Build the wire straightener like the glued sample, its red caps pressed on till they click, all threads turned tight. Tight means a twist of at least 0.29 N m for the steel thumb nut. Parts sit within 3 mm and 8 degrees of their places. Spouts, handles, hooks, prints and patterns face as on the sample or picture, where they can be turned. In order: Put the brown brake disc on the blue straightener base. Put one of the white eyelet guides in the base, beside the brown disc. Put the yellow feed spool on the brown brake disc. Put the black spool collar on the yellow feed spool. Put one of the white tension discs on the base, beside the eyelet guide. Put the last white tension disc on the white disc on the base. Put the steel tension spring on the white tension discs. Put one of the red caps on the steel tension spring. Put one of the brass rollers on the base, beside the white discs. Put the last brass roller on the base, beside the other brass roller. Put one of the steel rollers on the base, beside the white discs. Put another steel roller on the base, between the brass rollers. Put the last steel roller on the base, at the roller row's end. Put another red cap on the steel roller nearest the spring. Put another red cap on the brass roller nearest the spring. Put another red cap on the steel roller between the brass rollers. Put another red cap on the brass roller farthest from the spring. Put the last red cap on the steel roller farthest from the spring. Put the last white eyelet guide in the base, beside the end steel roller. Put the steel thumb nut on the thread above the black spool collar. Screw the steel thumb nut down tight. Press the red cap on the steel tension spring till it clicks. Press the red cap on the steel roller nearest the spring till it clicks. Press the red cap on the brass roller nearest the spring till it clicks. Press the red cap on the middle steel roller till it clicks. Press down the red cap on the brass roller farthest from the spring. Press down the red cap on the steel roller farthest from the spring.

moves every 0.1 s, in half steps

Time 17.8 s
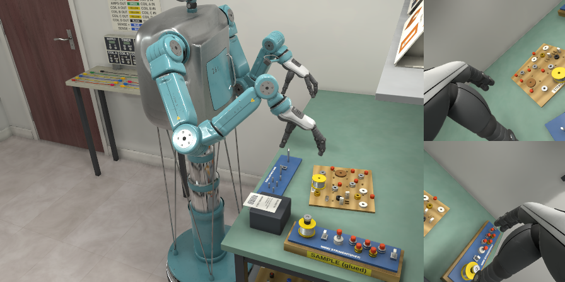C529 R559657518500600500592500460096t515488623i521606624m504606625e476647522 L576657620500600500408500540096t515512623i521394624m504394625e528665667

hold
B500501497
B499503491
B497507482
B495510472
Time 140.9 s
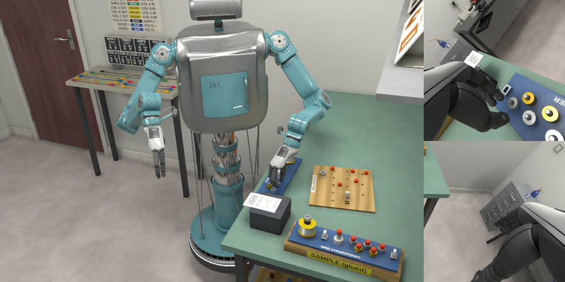C529 R445685550500600500511500401096t515488623i521606624m504606625e406676623 L552718563500600500567500574019t515471625i524437625m506436626e601680641

L594476508500468500500
L600492507500464500500
L598498508500462500500
L596502508500462500500
L594502508500464500500i500499500
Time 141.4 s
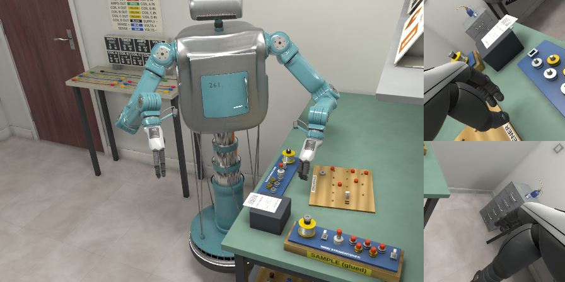C529 R445685550500600500511500401096t515488623i521606624m504606625e406676623 L577716566500600500540500592018t515470625i524437625m506436626e612676653

L596502506500464500500
L598502506500464498500
L600506509500464498500
L598510508500466500500
L584520506500472500500
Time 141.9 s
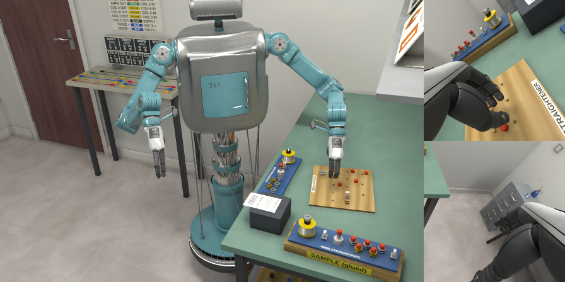C529 R445685550500600500511500401096t515488623i521606624m504606625e406676623 L603717568499600500509500600019t515470625i524436625m506436626e619673662

L558530504500482500500
L532528503500492498500
L512514502500496498500
hold
L498500500500500500500
L500500500
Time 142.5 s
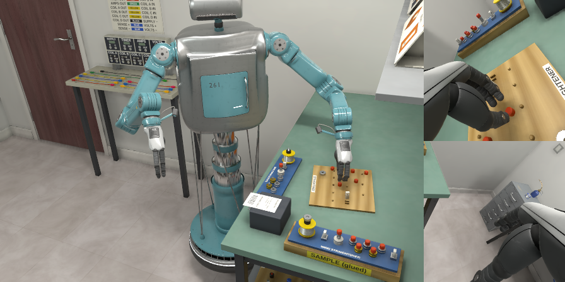C529 R445685550500600500511500401096t515488623i521606624m504606625e406676623 L609722568500600500503500600019t515470625i524436625m506436626e619673664

L500500500
L500502500
L500516500
L500530500
L500536500
L498532500
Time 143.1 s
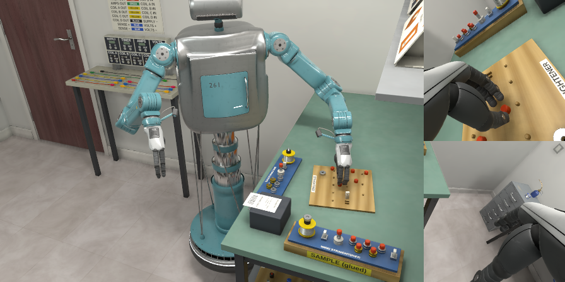C529 R445685550500600500511500401096t515488623i521606624m504606625e406676623 L609727568500600500503500600019t515470625i524436625m506436626e618674664

L498520500
L500508500
hold
hold
Lt500495500i500503500m500504500
Lt500493500i500505500m500506500
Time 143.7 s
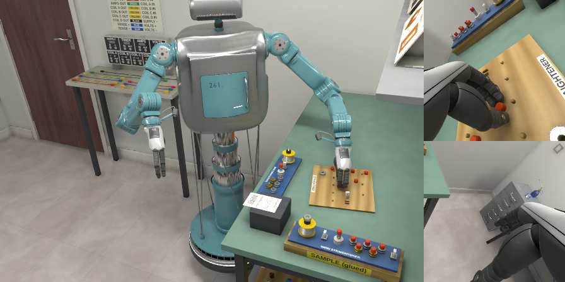C529 R445685550500600500511500401096t515488623i521606624m504606625e406676623 L609729568500600500503500600018t515469625i524437625m506437626e617675664

Li500505500m500506500
Lt500494500i500506500m500506500
Lt500499499i500506500m500501499
Lt500494498i500502499m500503498
L498498500t501492497m500503498
